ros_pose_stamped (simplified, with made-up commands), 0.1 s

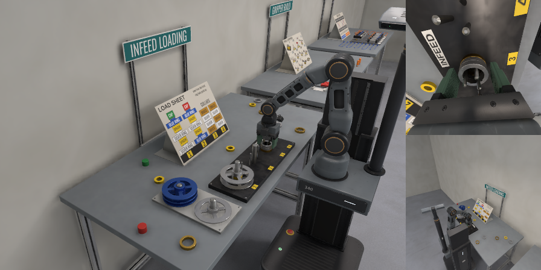R 96 -298 59, 0 1 -100, 0 100 1, 64. Base. Camera 1349 209 824, -72 -51 -48, -57 82 -1
pose: {position: {x: 0.0957, y: -0.2981, z: 0.0587}, orientation: {x: -0.001, y: 1.000, z: 0.004, w: 0.001}}
gripper: {position: 0.0638}
base: {forward: 0.0000, left: 0.0000, turn_left: 0.000}

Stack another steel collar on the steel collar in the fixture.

pose: {position: {x: 0.0957, y: -0.2981, z: 0.0592}, orientation: {x: -0.001, y: 1.000, z: 0.004, w: 0.001}}
gripper: {position: 0.0662}
base: {forward: -0.0001, left: 0.0000, turn_left: 0.000}
